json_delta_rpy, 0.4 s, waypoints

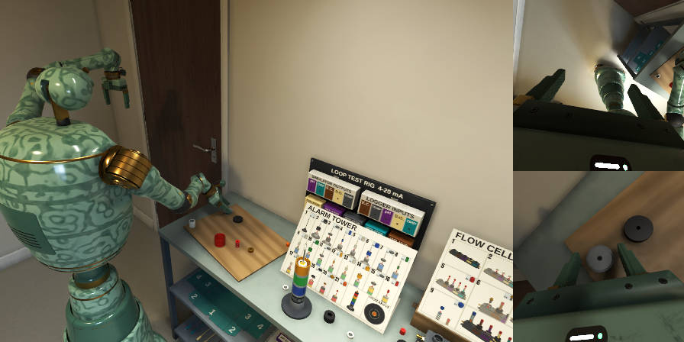R 596 -274 40, 38 -55 -75, -82 -57 1, 64. L 518 287 507, 0 0 -100, 0 -100 0, 110. Base. Camera -561 -900 943, 82 34 -46, 40 -91 4

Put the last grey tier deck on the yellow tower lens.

{"right": {"position": {"x": -0.3, "y": 0.3, "z": -11.3}, "rotation": {"roll": 0.2, "pitch": -0.1, "yaw": 0.1}}, "left": {"position": {"x": -0.2, "y": 0.1, "z": 0.1}}}
